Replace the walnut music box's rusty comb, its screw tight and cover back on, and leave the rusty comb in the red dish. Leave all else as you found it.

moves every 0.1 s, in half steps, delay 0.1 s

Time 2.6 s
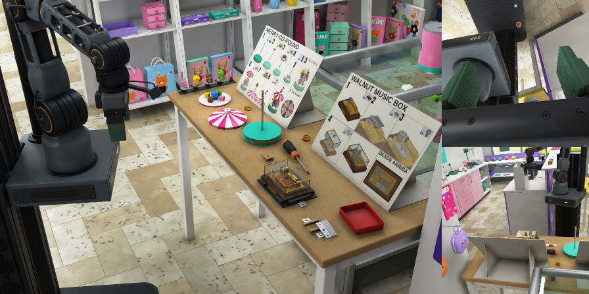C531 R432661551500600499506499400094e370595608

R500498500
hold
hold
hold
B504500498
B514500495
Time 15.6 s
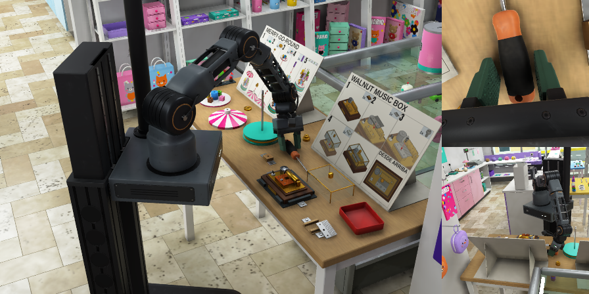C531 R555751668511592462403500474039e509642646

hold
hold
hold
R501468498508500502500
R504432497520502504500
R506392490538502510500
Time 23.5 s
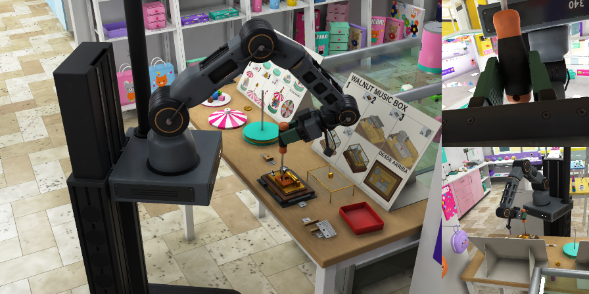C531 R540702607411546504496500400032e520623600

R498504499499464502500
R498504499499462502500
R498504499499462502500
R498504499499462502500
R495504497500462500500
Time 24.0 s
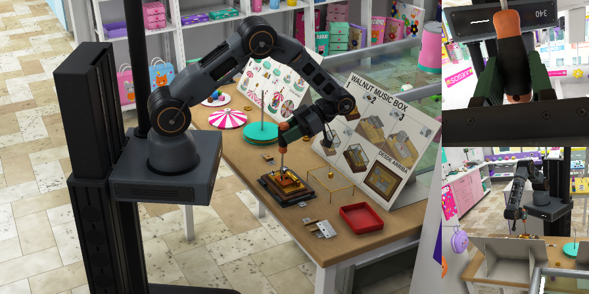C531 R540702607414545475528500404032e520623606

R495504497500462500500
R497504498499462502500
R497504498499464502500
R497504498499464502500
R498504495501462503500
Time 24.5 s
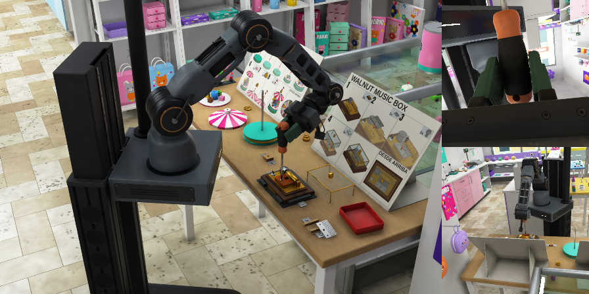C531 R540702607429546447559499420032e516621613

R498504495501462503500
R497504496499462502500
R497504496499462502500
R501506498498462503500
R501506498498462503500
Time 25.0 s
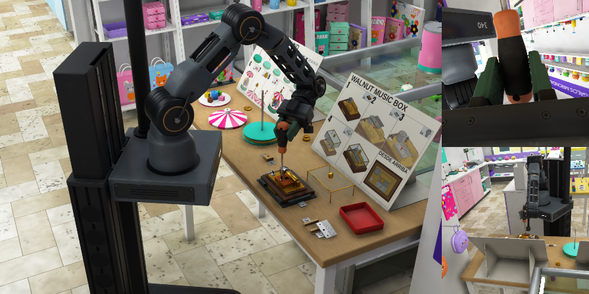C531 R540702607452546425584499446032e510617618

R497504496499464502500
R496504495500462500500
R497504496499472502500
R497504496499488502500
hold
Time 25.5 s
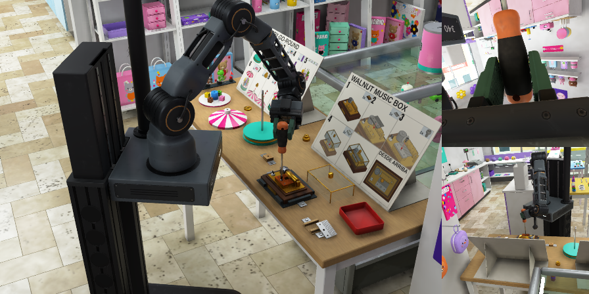C531 R540702607480545413597499477032e504613621

hold
hold
R502502497500508504500
R503496499499514506500
R504478497499516506500
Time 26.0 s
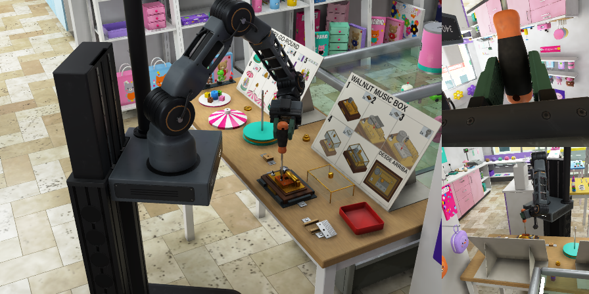C531 R540702607478546414597500475032e504614621

R498460499499516502500
R499458502502530497500
R496464503505546491500
R496480507507554488500
R494490510509556484500
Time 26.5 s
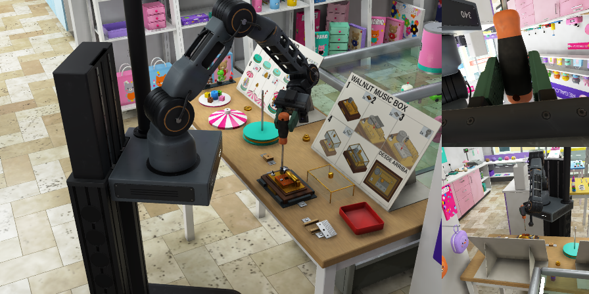C531 R540693607457547423587499451032e505612617

R494496515509558484500
R494498515511558483500
R493500517511558483500
R492500523510558483500
R494500527510558483500
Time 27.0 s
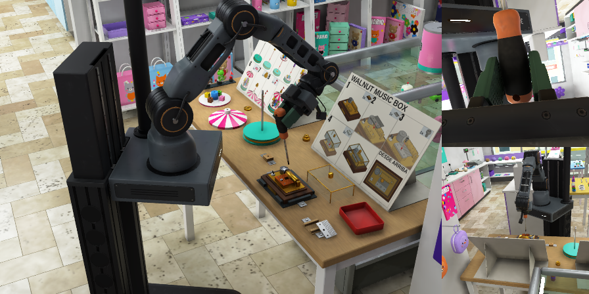C531 R538692611433562460548495412032e507611609

R497500530509558484500
R496504537505556482500
R495510545502556480500
R496516557495554476500
R497522567487554474500
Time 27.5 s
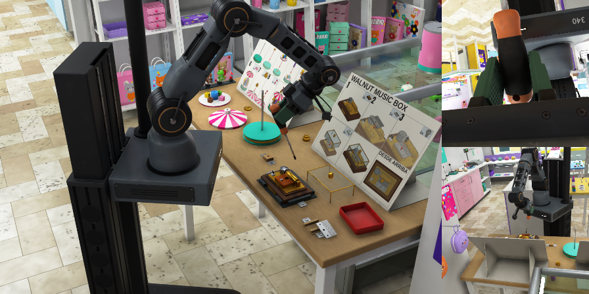C531 R537693621434575501495497400032e502606604

R502528574482554474500
R508532573482552474500
R515534572482552474500
R525532571484552475500
R533534569484552475500
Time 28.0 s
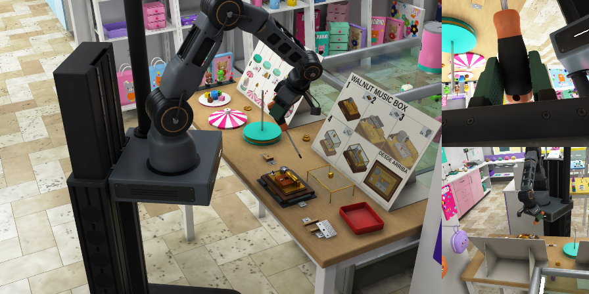C531 R540702642462591516440489421032e497604609

R540538568482554474500
R542538564482552474500
R542544560481548473500
R534568551471536475500
R521594544460524478500
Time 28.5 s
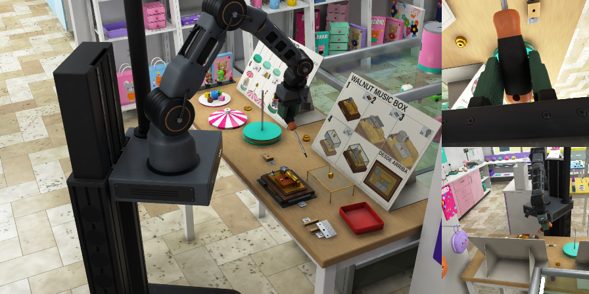C531 R550711658489599513410495456032e499608618

R513620539451516477500
R506634531446510477500
R504622521452506480500
R505596512462504486500
R504560505479502493500
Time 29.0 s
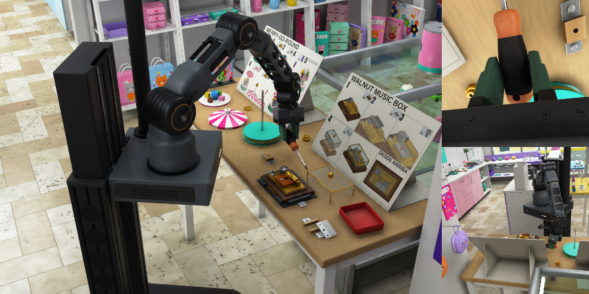C531 R553742667506595471404498473032e508633641

R503534499
R501512498
hold
hold
R498506499500500500518
hold
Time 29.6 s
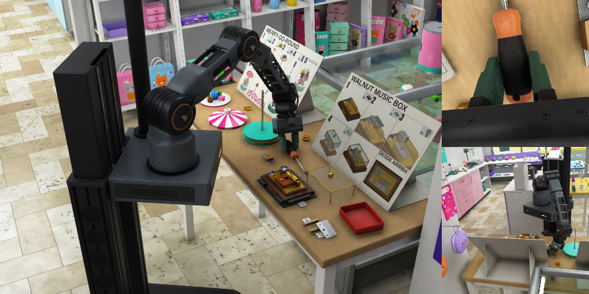C531 R554751668509592462403499474032e509642646

hold
hold
hold
hold
hold
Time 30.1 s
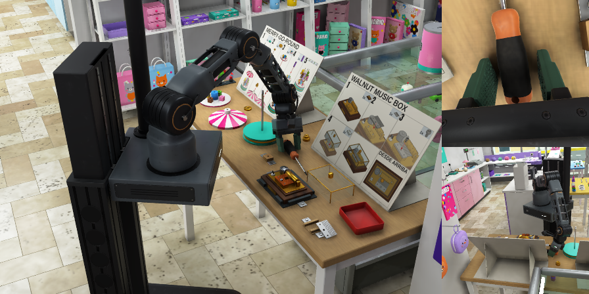C531 R554752668509592462403499474050e509643646

R502498501
hold
hold
hold
R500478500
R500454500500502500500
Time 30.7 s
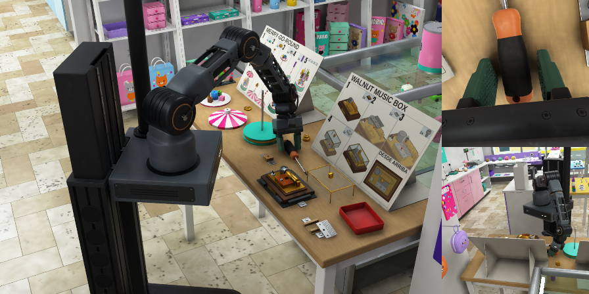C531 R554751668509592462403499474050e509643646

R498432495500504500500
R498422487502510501500
R494432462509528500500
R488452431513548501500
R484470409516562500500
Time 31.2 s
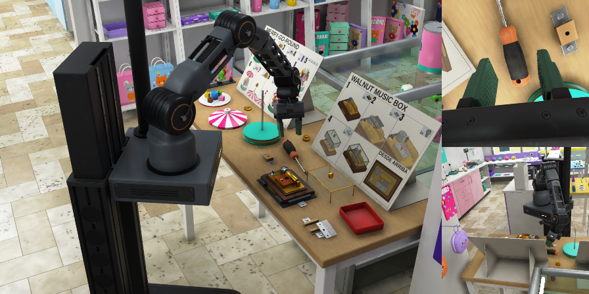C531 R553733662503594465401500490050e506629639

R483480399519570499500
R483490395520574497500
R483496395518574492500
R483498395517572489500
R485498395516570488500
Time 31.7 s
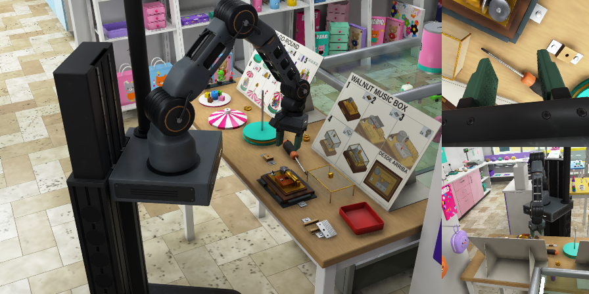C531 R547729631491599489420500560050e505612615

R489500400511564488500
R490500412509556489500
R491500433505540491500
R495500456503526495500
R499500481502512497500
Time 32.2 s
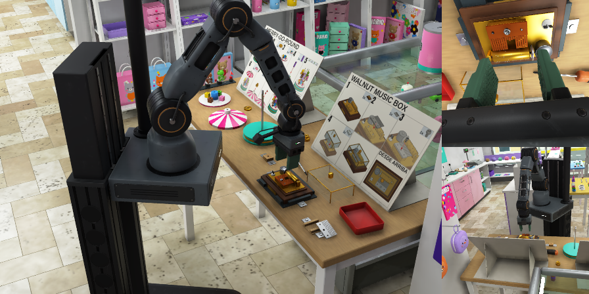C531 R544729611498600499454500589050e503606603

R500500496
hold
R500500500
R498502499499500502474
R491516495500500500500
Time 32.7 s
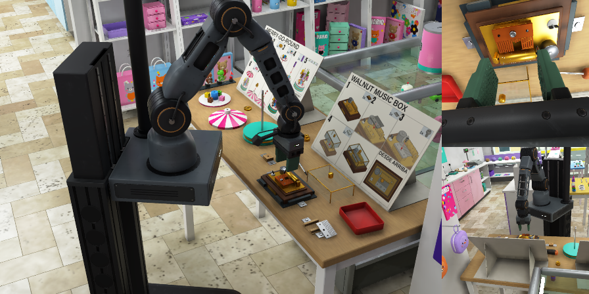C531 R544729609499600500457499590050e502606601

R484532491
R483540490
R486538492498500499500
R493532496
R497526498
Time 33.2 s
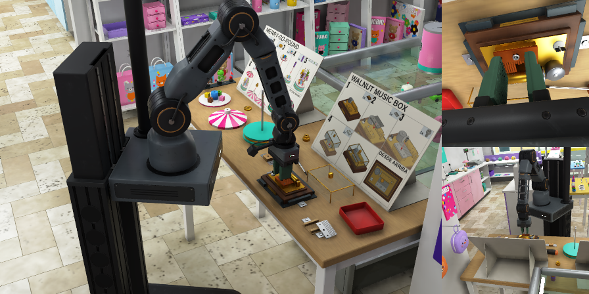C531 R541738607499600499457500590024e507609602

R498516499
hold
hold
hold
R500502500
R500504500
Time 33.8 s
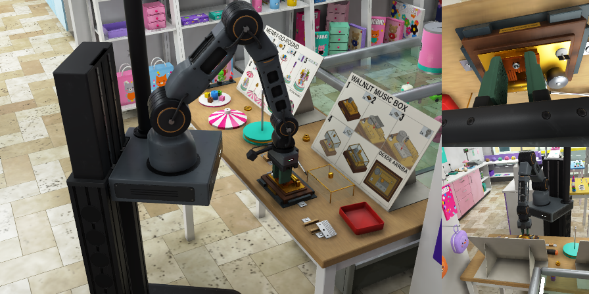C531 R540741607499600499457500590024e510612602

R500504500
R500504500
R500504500
R500500500
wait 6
R500498500500500500476
hold
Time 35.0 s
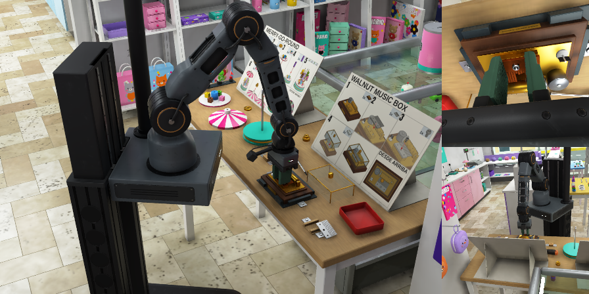C531 R540741607499600499457500590024e510612602

hold
hold
hold
hold
R500500500500492500500
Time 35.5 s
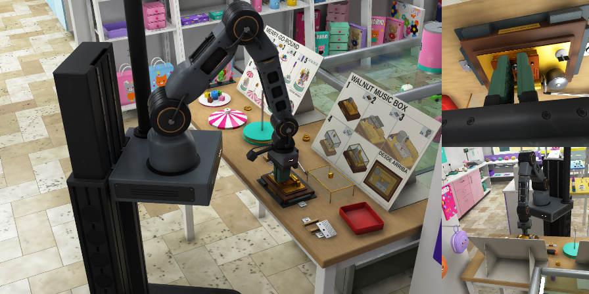C531 R540741607499600499457500590008e510612602

R500500500500450500500
R500500500502406501500
R500500500502386501500
R500500500502384501500
R500500500502386501500
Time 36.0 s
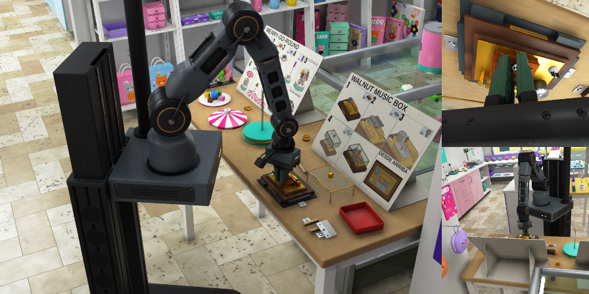C531 R540741607499600499413500550007e510612602

R500500500502384501500
R500500500502384501500
R500500500502384501500
R500500500502384501500
R500500500502384501500
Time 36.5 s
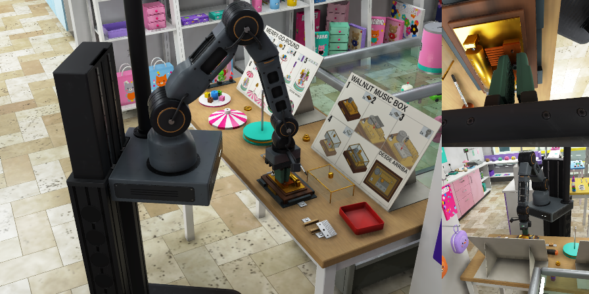C531 R541741607499600500416499446007e510612602

R498500499500386500500
R498500499500384500500
R498500499502382501500
R498500499502384501500
R498500499502384501500
